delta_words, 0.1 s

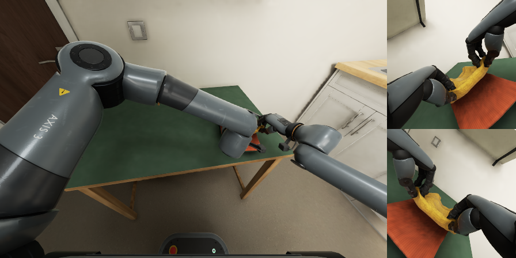R 300 421 405, -14 91 40, -24 -42 87, 2, tips 12 46 122, 25 61 125, 6 69 124, -14 59 121. L 175 421 396, 13 91 40, -18 42 -89, 4, tips 17 -45 123, 25 -63 126, 6 -67 124, -13 -57 121. Base. Head 0 46. Camera 521, 0 72 70, 100 0 0

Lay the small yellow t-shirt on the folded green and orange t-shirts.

R right 0 close 2t508526487i498482493m500492497r500500500 L right 0 tipaway 0 close 3t504473486i498523491m500506499r500500500 B496500500 E499500
